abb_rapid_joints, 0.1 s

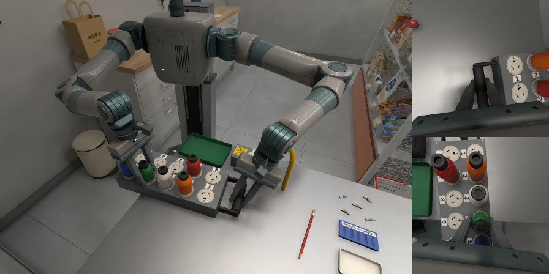R joints 77 4 -70 81 -106 96 -4, 636 105 86, 4 17 -98, 97 -24 0, 47. L joints 81 70 -89 101 -86 63 29, 608 413 30, 23 -29 -93, -3 -96 29, 30. Torso joints 677. Camera 1000 440 646, -71 -24 -66, -31 95 -2
T_ROB_R: MoveAbsJ [77.0,4.2,-69.7,80.8,-105.9,96.3,-4.0], vmax, fine, tool0;
T_ROB_R: g_MoveTo 47.2;
T_ROB_L: MoveAbsJ [80.8,70.1,-88.9,101.1,-86.2,63.0,28.7], vmax, fine, tool0;
T_ROB_L: g_MoveTo 29.7;
Set_torso [676.8];

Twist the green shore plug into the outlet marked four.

T_ROB_R: MoveAbsJ [76.2,4.4,-70.0,81.3,-107.2,95.8,0.1], vmax, fine, tool0;
T_ROB_R: g_MoveTo 37.1;
T_ROB_L: MoveAbsJ [80.9,70.1,-88.8,101.1,-86.1,63.0,28.0], vmax, fine, tool0;
T_ROB_L: g_MoveTo 0.0;
Set_torso [675.8];
